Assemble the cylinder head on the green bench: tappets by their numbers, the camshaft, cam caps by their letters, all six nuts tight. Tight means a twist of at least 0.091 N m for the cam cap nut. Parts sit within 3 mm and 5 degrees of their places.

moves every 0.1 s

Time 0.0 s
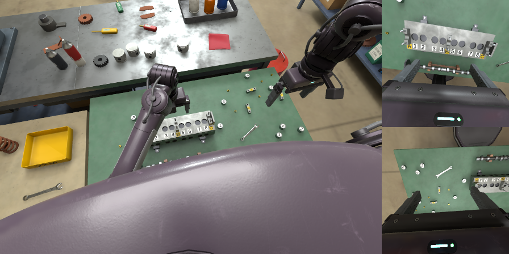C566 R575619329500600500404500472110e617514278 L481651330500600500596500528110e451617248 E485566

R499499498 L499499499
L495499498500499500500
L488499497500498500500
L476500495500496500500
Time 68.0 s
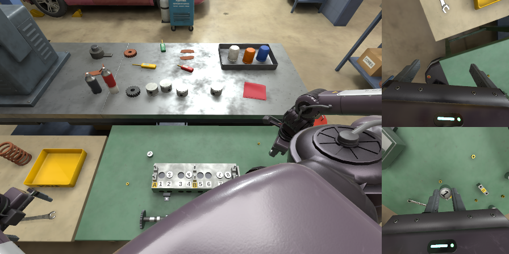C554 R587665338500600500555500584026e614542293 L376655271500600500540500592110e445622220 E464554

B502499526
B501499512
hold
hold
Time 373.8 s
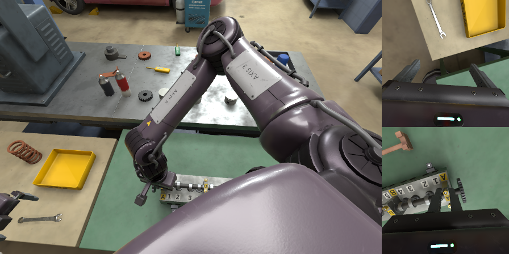C554 R474664300500600500402500518018e518550339 L365654271490598514540491591110e445622218 E464554

R501500500500470500500
R501499499500490500500
R501499499
R501500500500500500483
hold
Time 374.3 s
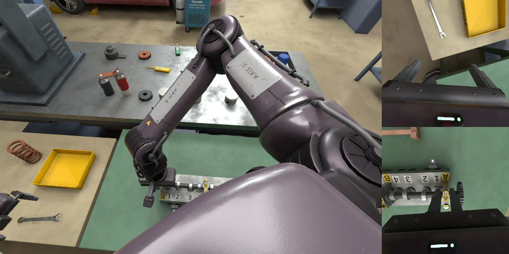C554 R474664300500600500400500500018e517549339 L365654271490598514540491591110e445622219 E464554

hold
hold
hold
hold
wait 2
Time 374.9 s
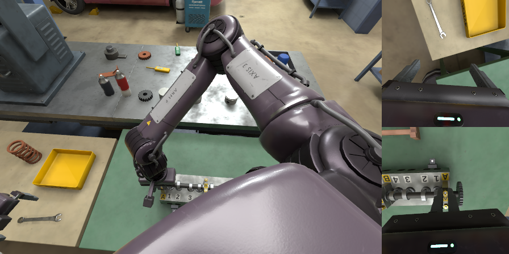C554 R474664300500600500400500500010e518549339 L365654271490598514540491591110e445622219 E464554

R502499499500523500500
R502499499500545500500
R501499499500552500500
R501499499500553500500
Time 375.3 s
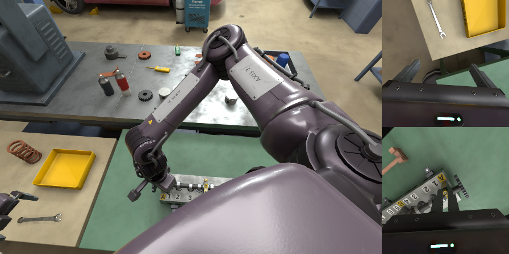C554 R474664299500600500420500560010e521554340 L365654271490598514540491591110e445622218 E464554

R501499499500552500500
R501499499500552500500
R501499500500552500500
R501499500500552500500
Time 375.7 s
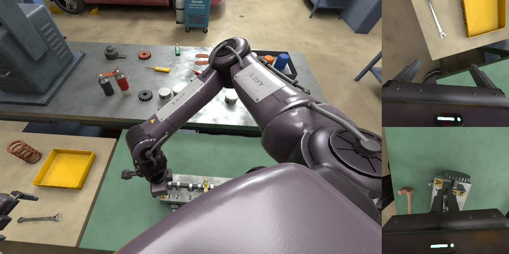C554 R474664300500600500488500599010e525561341 L365654271490598514540491591110e445622219 E464554

R501499500500552500500e506509500
R501499500500553500500
R501499500500552500500
R501499500500552500500
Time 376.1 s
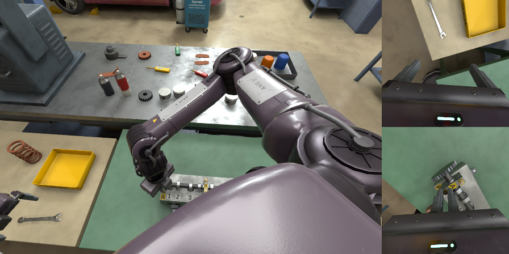C554 R474664299500600500563500577010e528566340 L365654271490598514540491591110e445622219 E464554

R501499500500552500500
R501499500500553500500
R501499500500552500500e499499500
R501499500500552500500
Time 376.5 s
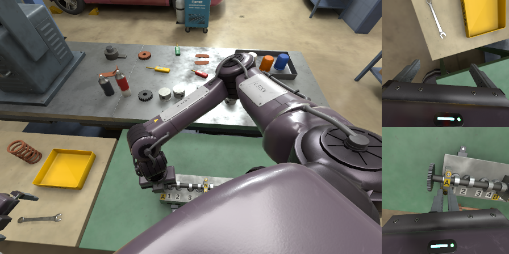C554 R474664299500600500600500508010e530569340 L365654271490598514540491591110e445622219 E464554

R501499500500552499500e497498500
R502499500500553500500e497496500
R502500500500552500500
R502500500500552499500e498499500
